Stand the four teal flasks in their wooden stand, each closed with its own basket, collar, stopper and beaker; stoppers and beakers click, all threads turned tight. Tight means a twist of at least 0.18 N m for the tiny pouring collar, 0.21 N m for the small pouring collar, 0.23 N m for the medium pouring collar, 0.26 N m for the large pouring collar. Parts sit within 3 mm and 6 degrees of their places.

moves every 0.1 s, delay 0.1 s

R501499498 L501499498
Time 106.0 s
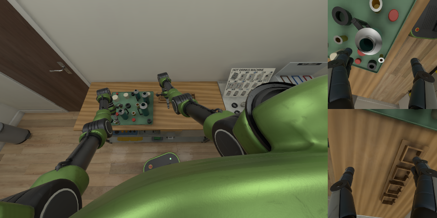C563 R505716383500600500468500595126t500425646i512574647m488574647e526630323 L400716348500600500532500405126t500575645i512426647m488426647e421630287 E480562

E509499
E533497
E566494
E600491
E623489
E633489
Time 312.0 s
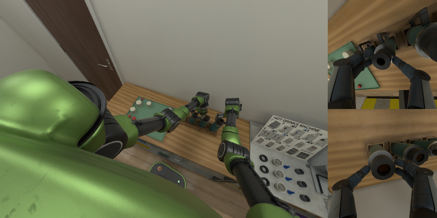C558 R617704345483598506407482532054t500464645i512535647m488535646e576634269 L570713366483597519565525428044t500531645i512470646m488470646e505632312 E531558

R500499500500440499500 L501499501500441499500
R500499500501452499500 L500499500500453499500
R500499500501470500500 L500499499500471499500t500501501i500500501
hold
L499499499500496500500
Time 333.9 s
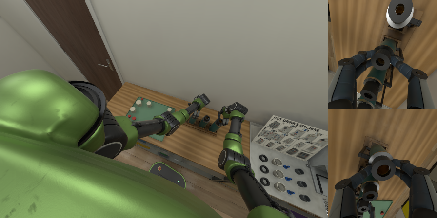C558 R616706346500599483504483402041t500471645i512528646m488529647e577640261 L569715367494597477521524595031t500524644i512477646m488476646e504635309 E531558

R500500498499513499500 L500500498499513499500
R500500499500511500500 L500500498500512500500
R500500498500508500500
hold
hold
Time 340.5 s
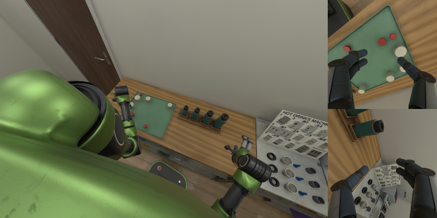C558 R609661289553546571527411537062t500460646i512539647m488539647e537655193 L424689380500600499449500586067t500543645i512459647m488459646e454657285 E531558

R500523499e500525500 L500523499e500525500
R500524499e500525500 L500524499e500525499
R500524499e500525500 L500523498e500525499
R500523498e500525500 L500523498e500525500
R500524498e500525500 L500524499e500525500
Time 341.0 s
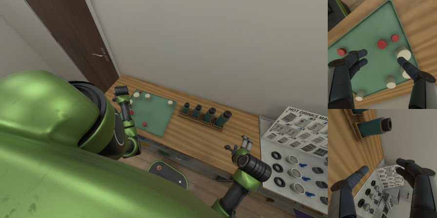C558 R609660289553546571527411537062t500460646i512539647m488539647e537655193 L424689380500600500449500586067t500543645i512459647m488459646e454657285 E531558

R500525498e499525500 L500525499e500525500
R500524499e500525500 L500524499e500525500
R500524499e500525500 L500523499e500525500
R500523499e500525500 L500522499e500525500
R500520499e501526501 L500519499e500525501
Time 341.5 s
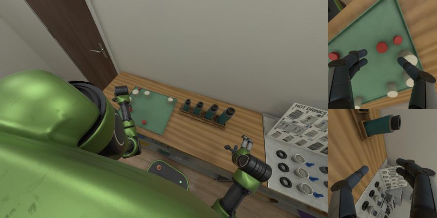C558 R609660289553546571527411537062t500460646i512539647m488539647e537654193 L424689380500600499449500586067t500543645i512459647m488459646e454656285 E531558

R500514499e502523502 L500514499e500521501
R500508499e501514502 Le500514501
hold
hold
hold
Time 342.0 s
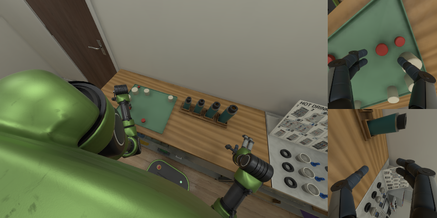C558 R609658289553546571527411536062t500460646i512539647m488539647e538655194 L424687380500600500449500586067t500543645i512459647m488459646e454657285 E531558

hold
hold
L500500499
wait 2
L499510498499500499500t500495500i500505500m500505500
L499520498498500498500
L499525498t500495500i500505500m500505500
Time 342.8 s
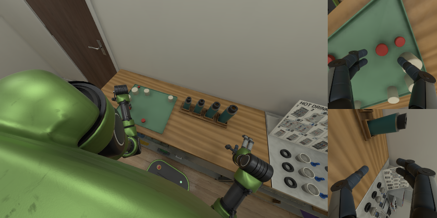C558 R609659289553546571527411537062t500460646i512539647m488539647e538655194 L424688380500600499449501586066t500543645i512459647m488459646e454657286 E531558

L499521498t500495500i500505500m500505500
L499517498500500499500t500495500i500505500m500505500
L499514498t500495500i500505500m500505500
L500510499t500495500i500505500m500505500
L500507499t500495500i500505500m500505500
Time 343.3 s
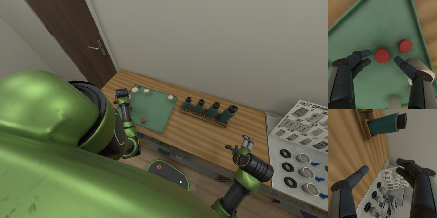C558 R609659289553546571527411537062t500460646i512539647m488539647e538655194 L424697380502600497449503586051t500535645i512467647m488467646e454657284 E531558

Lt500496500i500505500m500505500
L500501499t500496500i500505500m500505500
Lt500496500i500505500m500505500
Lt500496500i500505500m500505500
Lt500496500i500505500m500504500
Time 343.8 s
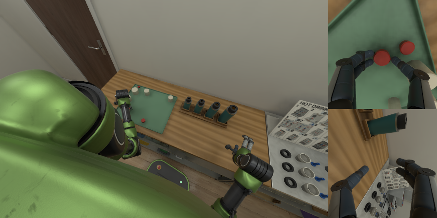C558 R609659289553546571527411537062t500460646i512539647m488539647e538655194 L424699380502600497449503586038t500529645i512474647m488473646e454657284 E531558

Lt500496500i500505500m500504500
Lt500501500i500501500m500501500
L500498499t500497499i500503499m500502499
L500493499t500493498i500506498m500505499
L502485499t500489497i500508497m500507498
L513477497500501500500i500507498
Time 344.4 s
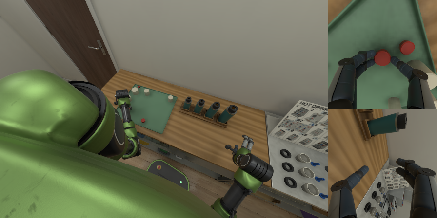C558 R609659289553546571527411537062t500460646i512539647m488539647e538655194 L424699380502600497449503586033t500526645i512477647m488477646e454657284 E531558

L527473495500504500500i500508498
L545472492500507500500
L559472489500510500500m500507498
L568474488500513500500
L572476487500514500500
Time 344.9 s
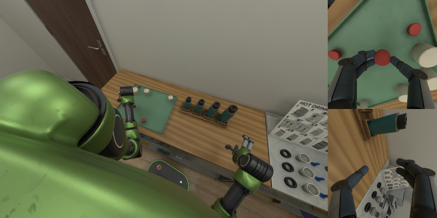C558 R609659289553546571527411537062t500460646i512539647m488539647e538655194 L437688378502600498455503589031t500525645i512477647m488477646e456657282 E531558

L573478487500515499500
L574479487500515499500
L574479487500516499500
L574479487500516499500
L574479487499516499500
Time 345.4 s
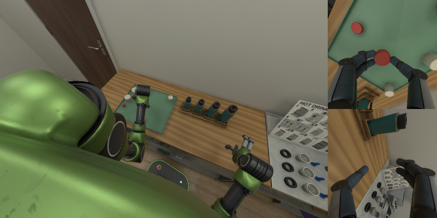C558 R609659290553546571528411537062t500460646i512539647m488539647e538655194 L469678372500600498476502597031t500525645i512477647m488477646e459658279 E531558

L574480487499516499500
L574479487499515499500
L574479487500515499500
L574479488500514499500
L574479488500514498500
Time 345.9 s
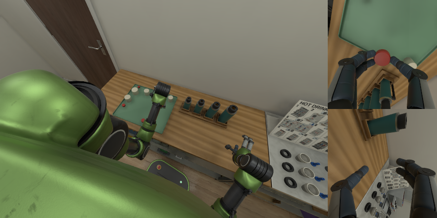C558 R609659289553546571528411537062t500460646i512539647m488539647e538655194 L501669367500600497499503600031t500525645i512477647m488477646e466657285 E531558

L574479487499513499500
L574479487499512499500
L574479487500511499500
L574479488500511499500
L574479487500510499500
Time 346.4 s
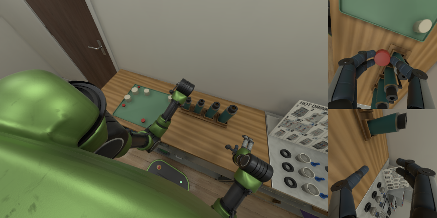C558 R609659289553546571528411537062t500460646i512539647m488539647e538655194 L533661361500600497518503598031t500525645i512477647m488477646e480652294 E531558

R499499499 L573479487500509499500
L573479487500508499500
L573479487500507499500
L573479488500506499500
L573479488500505499500
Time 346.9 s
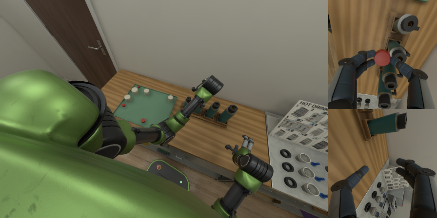C558 R609659289553546571528411537062t500460646i512539647m488539647e537655194 L565652355499600497532503595031t500525645i512477647m488477646e500642299 E531558

L572479488500505499500
L572479487500505499500
L571481487500504500500
L569484488500503499500
L560492490500502499500
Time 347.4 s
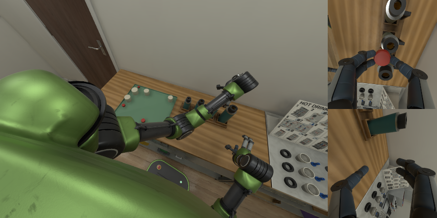C558 R609659289553546571528411537062t500460646i512539647m488539647e537655194 L598643349499600497539504592031t500525645i512477647m488477646e522625301 E531558

L547499492
L528507495501501499500
L512511498
L501510500
L498505501500500499500
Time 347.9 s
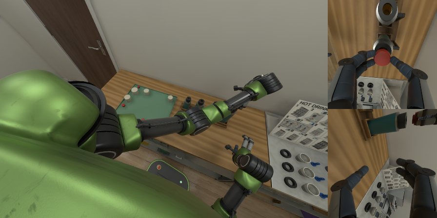C558 R609659289553546571528411536062t500460646i512539647m488539647e537655194 L617643346498600497541504591031t500525645i512477647m488477646e533610300 E531558

hold
hold
hold
L498500499
hold
hold
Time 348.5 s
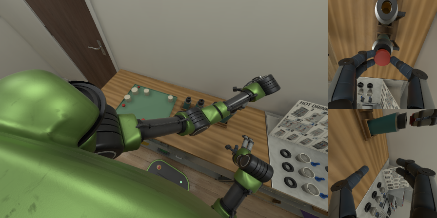C558 R609659289553546571528411537062t500460646i512539647m488539647e537655194 L617645346499600497541503591031t500525645i512477647m488477646e532611300 E531558

hold
L499499500
hold
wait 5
L497501499
L496504499
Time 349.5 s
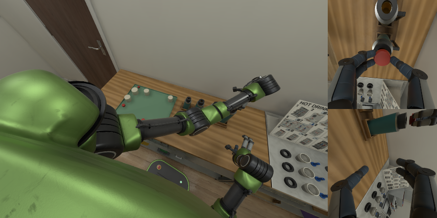C558 R609659289553546571528411536062t500460646i512539647m488539647e537655194 L617645346499600497541503591031t500525645i512477647m488477646e532611300 E531558

L496507499
L497507500
L498507500
L499507500
hold
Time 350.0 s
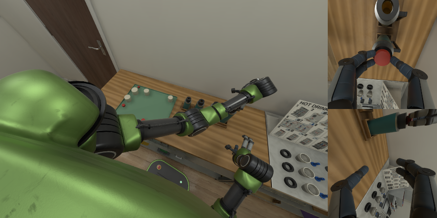C558 R609659289553546571528411537062t500460646i512539647m488539647e537655194 L616648346499600497541503591031t500525645i512477647m488477646e532613300 E531558

hold
L498500499
hold
hold
hold
hold
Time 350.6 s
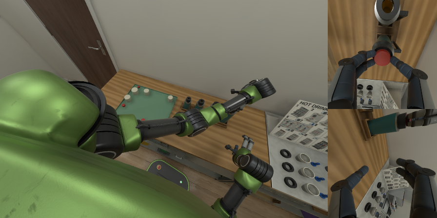C558 R609659289553546571528411536062t500460646i512539647m488539647e537655194 L616650346499600497541503591031t500525645i512477647m488477646e531613300 E531558

L498499500
L497499501
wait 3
Lt500488497i500510497m500509498
L498500499t500480493i500517494m500516495
L498503499t500473489i500522492m500521493
L498506499m500521492
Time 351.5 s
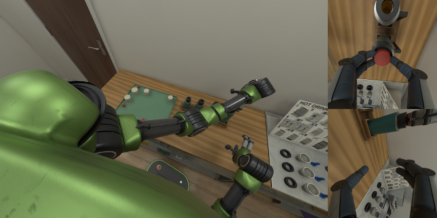C558 R609659289553546571528411537062t500460646i512539647m488539647e537655194 L616650346499600497541503591030t500524645i512478646m488477646e531614300 E531558

L498508500i500523492m500522492
L498511500499500500500
L498513500
L497515500
L497515500
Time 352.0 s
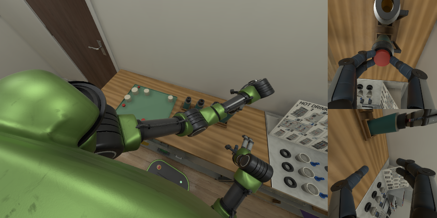C558 R609659290553546571528411536062t500460646i512539647m488539647e538655195 L617651347500600497541503591029t500524644i512478646m488478646e532613301 E531558

L497513500
L496508500
L496502500
L497498500
L497496500
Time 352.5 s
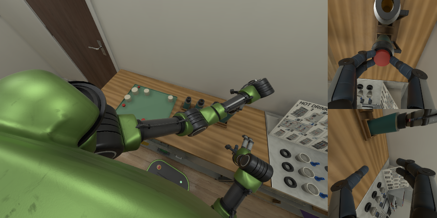C558 R609659290553546571528411536062t500460646i512539647m488539647e537655194 L616650347500600496541504591029t500524644i512478646m488478646e531613301 E531558

L497496499
L498496499
L498496499
hold
hold
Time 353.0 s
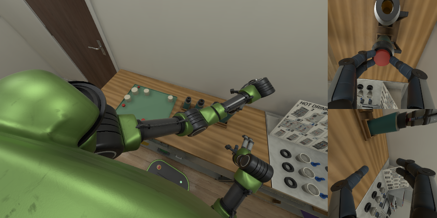C558 R609659289553546571528411537062t500460646i512539647m488539647e537655194 L616650346499600496541504591029t500524644i512478647m488477646e531613300 E531558

hold
Lt500480492i500517494m500516495
L499499499t500493498i500506499m500506499
L498498499t500501500i500499500m500499500
L498496499t500502500i500498500m500498500
L496488500t500503500i500497500m500497500
L492482500t500503500i500496500m500496500
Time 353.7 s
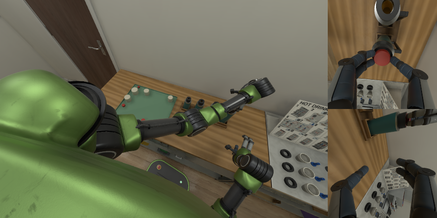C558 R609659289553546571528411537062t500460646i512539647m488539647e537655194 L616650346499600496541504591033t500526645i512476647m488476647e531614300 E531558

L476484500t500511501i500488500m500489500
L458493499501499500500t500509501
L440503499
L430511499501498500500t500503500
L424516500500498500500
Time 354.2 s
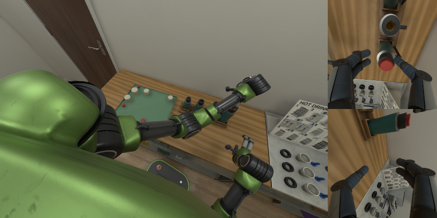C558 R609659289553546571528411537062t500460646i512539647m488539647e537655194 L601645347500600497540503592054t500536645i512464647m488465647e520627299 E531558

L423520500500497501500m500499500
L423521499500497501500
L424521499500496501500
L424521499500495501500
L424521499500494501500
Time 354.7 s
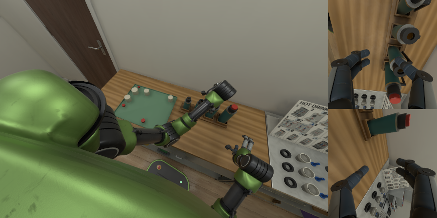C558 R609659289553546571528411537062t500460646i512539647m488539647e537655194 L572653347501600498536502593056t500537645i512464647m488464646e502643295 E531558

L424522499500494501500
L424522499500493501500
L424522500500492501500
L424522499500491501500
L425521499501490501500
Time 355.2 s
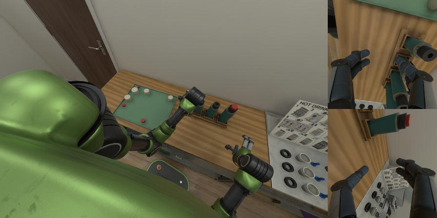C558 R609659289553546571528411537062t500460646i512539647m488539647e538655194 L536663348501600498526502597056t500537645i512464647m488464646e474656284 E531558

L425521499501488501500
L425521499501487501500
L425521499501485501500
L426521499501484501500
L426521499501483501500
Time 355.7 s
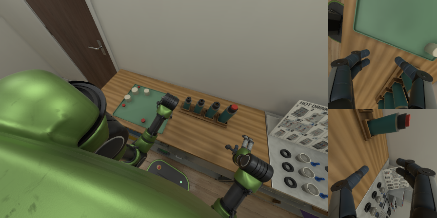C558 R609659289553546571528411537062t500460646i512539647m488539647e538655194 L504673348501600499507501600056t500537645i512464647m488464646e456658268 E531558

L426522499500482501500
L426522499500480501500
L428524499501480501500
L432525499501480501500
L443526499501483501500
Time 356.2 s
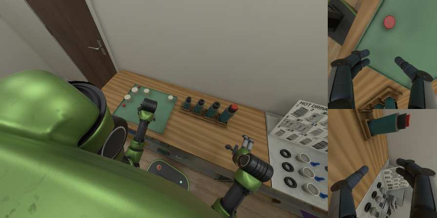C558 R609659290553546571528411537062t500460646i512539647m488539647e538655194 L475682349501600499481501598056t500537645i512464647m488464646e453657255 E531558

L457526499501487501500
L475522500
L488518500
L497511500
hold
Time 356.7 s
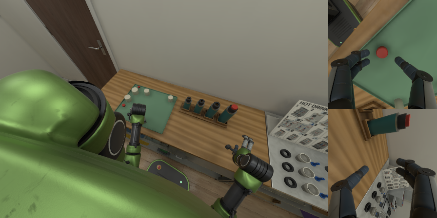C558 R609659290553546571528411537062t500460646i512539647m488539647e538655194 L458692349501600500465500594056t500537645i512464647m488464646e456656248 E531558

L500502500
hold
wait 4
L500500499
L501500499
hold
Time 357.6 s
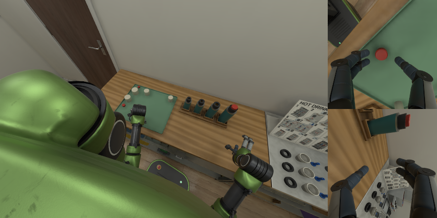C558 R609659290553546571528411537062t500460646i512539647m488539647e538655194 L458694349500600501465500594056t500537645i512464647m488464646e455655248 E531558

L501500499
hold
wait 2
L500504500498499499500t500495500i500505500m500505500
L500508500497499499500
L500512500497500499500i500505500
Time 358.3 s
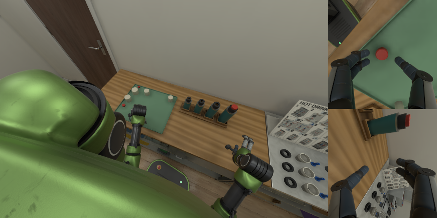C558 R609659290553546571528411537062t500460646i512539647m488539647e538655194 L458694349501600499464501593053t500535645i512465647m488466647e455656249 E531558

L500512500t500495500i500505500m500505500
L500510500t500495500i500506500m500505500
L500506499t500495500m500505500
L500503499t500495500i500506500m500505500
Lt500495500i500506500m500505500
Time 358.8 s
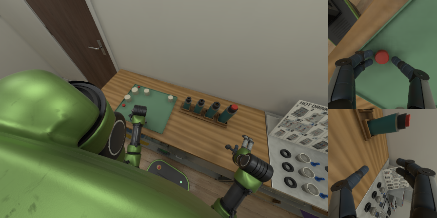C558 R609659290553546571528411537062t500460646i512539647m488539647e538655194 L458699349501600497465503593040t500529645i512472647m488472647e456656249 E531558

Lt500495500i500506500m500505500
Lt500495500i500506500m500505500
Lt500495500i500506500m500505500
Lt500501500i500501499m500505500
Lt500498500i500503499m500501500
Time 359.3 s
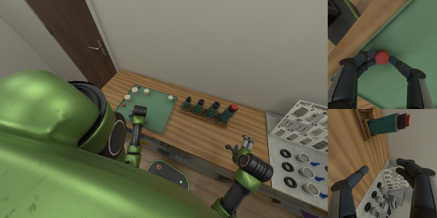C558 R609659290553546571528411537062t500460646i512539647m488539647e538655194 L458699349501600497465503593028t500523646i512478647m488478647e456656249 E531558

L499499500t500494498i500506498m500503499
L500493500t500489496i500508498m500505498
L502486500t500490497i500507498
L511478500i500508498m500506498
L523472501500502500500m500507498
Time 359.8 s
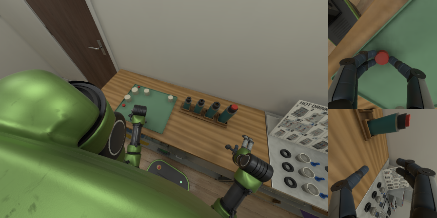C558 R609659290553546571528411537062t500460646i512539647m488539647e538655194 L458697349501600497465503593026t500522645i512479647m488479647e456656249 E531558

L541469502500504500500
L555468504499507499500
L564470505500508499500t500490497i500509497
L568471505499508499500m500507498
L570473504500507499500
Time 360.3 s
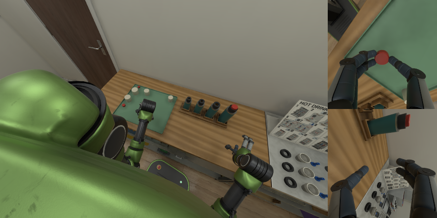C558 R609659290553546571527411537062t500460646i512539647m488539647e538655194 L476685350501600497471503596026t500522645i512479647m488479647e453657258 E531558

L571473505500506499500
L571474505500505499500
L572474505499504499500
L571474504
L571474504
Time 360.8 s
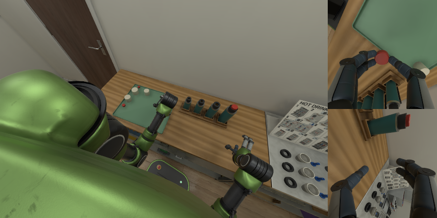C558 R609659290553546571528411537062t500460646i512539647m488539647e538655194 L510672352501600497480503598026t500522645i512479647m488479647e466657280 E531558

L570474504
L571473505
L571473505500498500500
L570473505500497500500
L570474504500496500500
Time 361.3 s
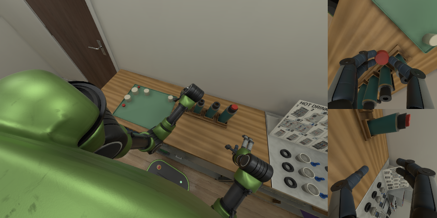C558 R609659289553546571528411537062t500460646i512539647m488539647e538655194 L541661354501600497479503598026t500522645i512479647m488479647e489649294 E531558

L570474504500496499500
L570474504500495499500
L570474505500494499500
L569476505501493499500
L565480505501493499500
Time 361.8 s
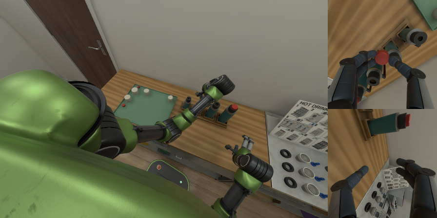C558 R609659289553546571528411537062t500460646i512539647m488539647e537655194 L569651356501600496473504596026t500522645i512479647m488479647e509636301 E531558

L556489503501494500500
L543497503500495500500
L525505501500497499500
L510509501
L501509500
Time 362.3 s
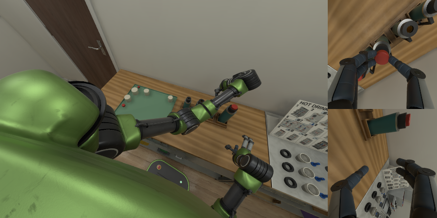C558 R609659289553546571528411536062t500460646i512539647m488539647e537655194 L592647357500600497465503593026t500522645i512479647m488479647e525619305 E531558

hold
hold
hold
L499500500
hold
hold
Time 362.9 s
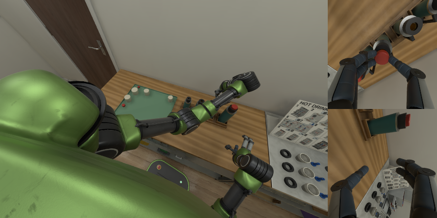C558 R609659289553546571528411537062t500460646i512539647m488539647e537655194 L593649357502600497464503593026t500522645i512479647m488479647e525619305 E531558

hold
hold
hold
L498499499
L497499500
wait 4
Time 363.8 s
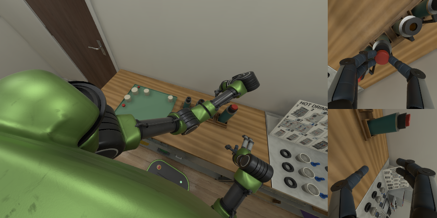C558 R609659289553546571528411537062t500460646i512539647m488539647e537655194 L592650357502600497464503593026t500522645i512479647m488479647e525620305 E531558

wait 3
Lt500491497m500508497
hold
L499500498500500499500
L499502498500500498500
L499505498
L498506499
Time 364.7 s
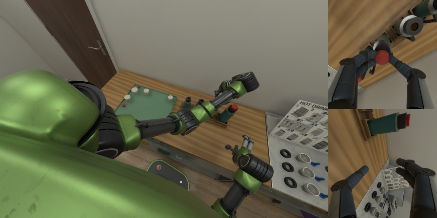C558 R609659289553546571528411537062t500460646i512539647m488539647e537655194 L593650357503600497464504593026t500522645i512479647m488480646e524620304 E531558

L498507499
L498508499
hold
hold
L499500500
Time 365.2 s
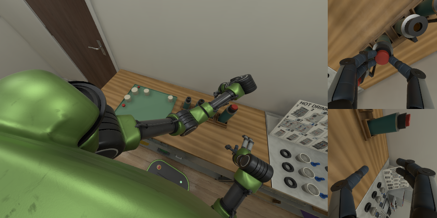C558 R609659289553546571528411537062t500460646i512539647m488539647e537655194 L593653357503600497465504593026t500522645i512479647m488480646e523622304 E531558

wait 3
L498500499t500483494i500513496m500513496
L498503499t500474489i500521493m500520493
L498506499t500472487i500522491m500521491
L499508500i500523491m500522491
L499510499
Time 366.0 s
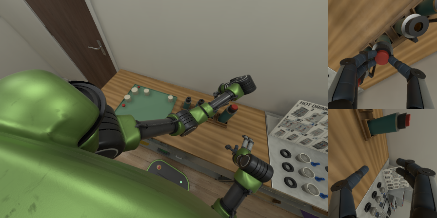C558 R609659289553546571528411536062t500460646i512539647m488539647e537655194 L593654357503600497464504593024t500521645i512480646m488480646e523622304 E531558

L499512499t500474488
L498514499
L498514499m500521492
hold
L498507499
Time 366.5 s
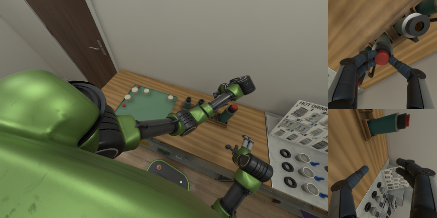C558 R609659290553546571527411536062t500460646i512539647m488539647e538655195 L593655358504600498464504593024t500521644i512480646m488480646e524622305 E531558

L498501499
L499497499
L499495499
L498495499
L498495499
hold
